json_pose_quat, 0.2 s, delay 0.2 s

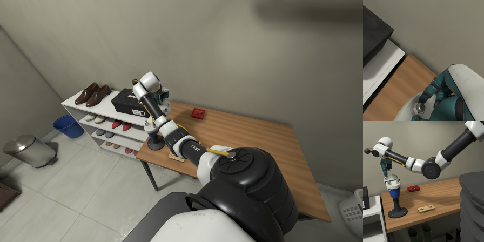R 582 -437 210, 0 0 -100, 48 -88 0, 11, tips 14 29 124, 15 64 126, 6 44 66, -10 41 58, -22 40 52. Base. Head -47 45. Camera 56 -63 687, 47 -51 -72, -73 -68 1
{"arm": {"position": [0.582, -0.437, 0.210], "rotation": [0.001, -0.969, -0.247, 0.002], "gripper": 0.011, "thumb": [0.014, 0.029, 0.124], "index": [0.015, 0.064, 0.126], "middle": [0.006, 0.044, 0.066], "ring": [-0.010, 0.041, 0.058], "little": [-0.022, 0.040, 0.052]}, "base": [0.000, 0.000, 0.000], "head": [-0.819, 0.787]}

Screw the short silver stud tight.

{"arm": {"position": [0.583, -0.438, 0.210], "rotation": [0.001, -0.749, -0.662, 0.000], "gripper": 0.012, "thumb": [0.015, 0.028, 0.125], "index": [0.015, 0.066, 0.126], "middle": [0.006, 0.043, 0.070], "ring": [-0.010, 0.040, 0.062], "little": [-0.021, 0.039, 0.055]}, "head": [-0.817, 0.787]}
